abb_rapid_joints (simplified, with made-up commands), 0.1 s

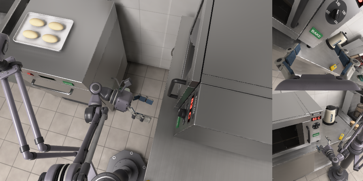R joints -62 21 138 -77 111 54, 342 182 1067, 64 -74 -22, -48 -60 64, 106. Camera 244 62 1765, 12 31 -94, 87 -50 -5
MoveAbsJ [-62.0,21.0,137.8,-76.6,110.6,53.8], v10, fine, tool0;
g_MoveTo 105.7;

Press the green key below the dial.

Stop;
